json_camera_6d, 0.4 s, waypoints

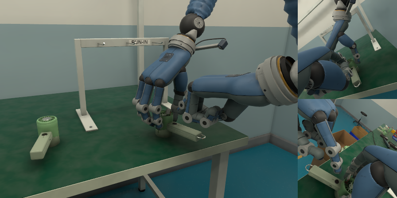R 52 60 704, -1 96 29, -74 19 -64, 52, tips 26 36 198, 37 113 200, 7 113 199, -22 109 194. L 140 88 573, -23 82 52, 63 53 -56, 0, tips 56 -124 151, 50 -176 193, 10 -65 103, -18 -60 95. Camera 322, 0 -96 -29
{"right": {"position": [0.052, 0.060, 0.704], "rotation": [0.672, 0.222, -0.707, -0.741, 0.193, -0.644], "gripper": 0.052, "thumb": [0.026, 0.036, 0.198], "index": [0.037, 0.113, 0.200], "middle": [0.007, 0.113, 0.199], "ring": [-0.022, 0.109, 0.194]}, "left": {"position": [0.140, 0.088, 0.573], "rotation": [0.737, -0.200, 0.645, 0.635, 0.533, -0.560], "gripper": 0.000, "thumb": [0.056, -0.124, 0.151], "index": [0.050, -0.176, 0.193], "middle": [0.010, -0.065, 0.103], "ring": [-0.018, -0.060, 0.095]}}

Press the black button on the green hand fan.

{"right": {"position": [0.053, 0.049, 0.701], "rotation": [0.672, 0.222, -0.707, -0.741, 0.193, -0.643], "gripper": 0.104, "thumb": [0.026, 0.008, 0.198], "index": [0.037, 0.142, 0.200], "middle": [0.007, 0.142, 0.199], "ring": [-0.022, 0.143, 0.194]}, "left": {"position": [0.149, 0.062, 0.541], "rotation": [0.738, -0.201, 0.645, 0.635, 0.531, -0.561], "gripper": 0.000, "thumb": [0.056, -0.124, 0.151], "index": [0.050, -0.175, 0.193], "middle": [0.010, -0.065, 0.104], "ring": [-0.018, -0.060, 0.095]}}
